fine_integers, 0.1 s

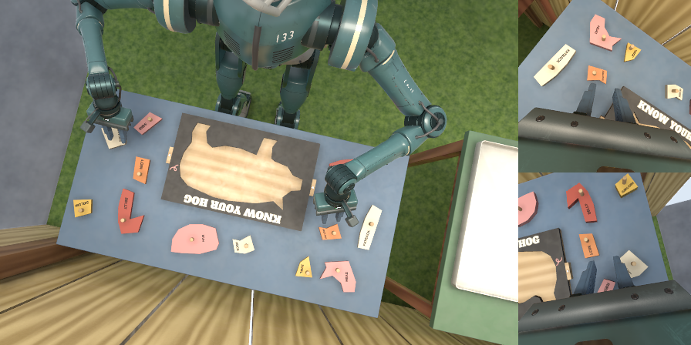R 408 -372 143, 50 -1 -87, 0 -100 1, 32. L 500 310 152, 48 17 -86, 36 -93 2, 31. Base. Camera 500 84 1245, -8 -1 -100, -23 97 1
40797,-37183,14279,30241,-20,8096,3156,50023,31003,15156,-29067,-5500,-7995,3146,0,0,0

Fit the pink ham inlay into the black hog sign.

40916,-37143,14293,30271,-233,8129,3156,49339,31649,14748,-28702,-6172,-7686,3146,-9,12,1
